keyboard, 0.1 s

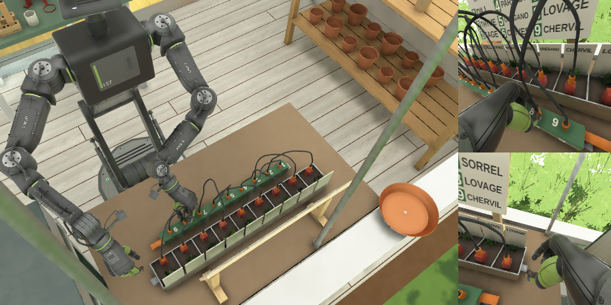R -256 1266 371, 37 91 17, 44 -1 -90, 12, tips 15 27 124, 15 66 125, 6 43 74, -10 40 66, -21 39 59. L -124 1340 551, -7 92 -40, -98 0 18, 0, tips 15 -37 124, 17 -58 125, 7 -45 63, -10 -42 56, -22 -41 51. Base. Camera 2206, 2 85 53, 100 -3 0

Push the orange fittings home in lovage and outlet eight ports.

R> x1 L> a1 f5
